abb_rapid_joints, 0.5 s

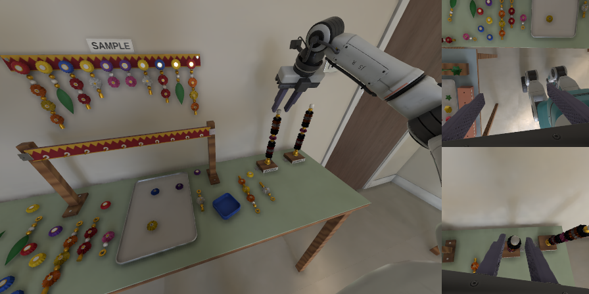R joints 110 65 -81 80 -103 93 -148, 568 -503 317, 47 -17 -87, -34 -94 0, 40. L joints 1 128 44 116 -35 103 -131, 260 267 378, 0 0 -100, 0 -100 0, 128. Torso joints 303. Head -26 33. Camera 150 -38 511, 75 -36 -55, -43 -90 0
T_ROB_R: MoveAbsJ [110.0,65.3,-81.3,80.1,-103.2,93.0,-148.2], vmax, fine, tool0;
T_ROB_R: g_MoveTo 40.4;
T_ROB_L: MoveAbsJ [1.0,128.4,44.0,115.6,-34.5,103.5,-131.5], vmax, fine, tool0;
T_ROB_L: g_MoveTo 128.0;
Set_torso [302.5];
Set_head [-25.5,33.4];

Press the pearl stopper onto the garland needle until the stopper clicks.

T_ROB_R: MoveAbsJ [114.7,73.3,-76.8,97.7,-99.0,103.7,-140.1], vmax, fine, tool0;
T_ROB_R: g_MoveTo 90.5;
Set_head [-25.4,33.4];
